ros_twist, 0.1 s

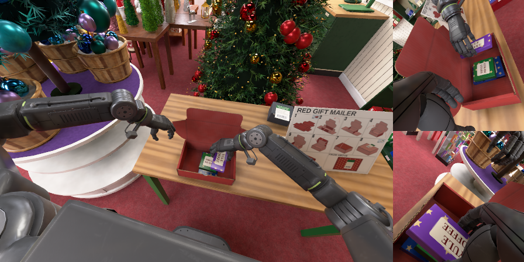R 446 -1 120, -3 4 -100, 3 100 4, 50, tips 13 9 105, 17 72 105, 3 72 105, -11 72 102, -23 68 91. L 418 233 218, -2 10 -100, -54 84 9, 37, tips 13 -15 105, 18 -64 105, 3 -64 105, -10 -65 102, -23 -67 92. Base. Head 15 52. Camera 127 21 683, 60 16 -78, 26 -97 0

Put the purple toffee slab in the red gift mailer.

right_twist: {linear: {x: -0.011, y: 0.060, z: 0.006}, angular: {x: -0.02, y: -0.02, z: 0.04}}
right_gripper: {position: 0.035}
right_thumb: {thumb_x: 0.000, thumb_y: -0.020, thumb_z: 0.010}
right_index: {index_x: 0.002, index_y: 0.016, index_z: 0.001}
right_middle: {middle_x: 0.002, middle_y: 0.011, middle_z: 0.008}
right_ring: {ring_x: 0.000, ring_y: 0.000, ring_z: 0.000}
right_little: {little_x: 0.000, little_y: 0.000, little_z: 0.000}
left_twist: {linear: {x: 0.000, y: 0.004, z: -0.001}, angular: {x: 0.00, y: 0.00, z: 0.00}}
left_gripper: {position: 0.037}
left_thumb: {thumb_x: 0.000, thumb_y: 0.000, thumb_z: 0.000}
left_index: {index_x: 0.000, index_y: 0.000, index_z: 0.000}
left_middle: {middle_x: 0.000, middle_y: 0.000, middle_z: 0.000}
left_ring: {ring_x: 0.000, ring_y: 0.000, ring_z: 0.000}
left_little: {little_x: 0.000, little_y: 0.000, little_z: 0.000}
cmd_vel: {linear: {x: 0.000, y: 0.000}, angular: {z: 0.00}}
head: {pan: 0.00, tilt: 0.00}
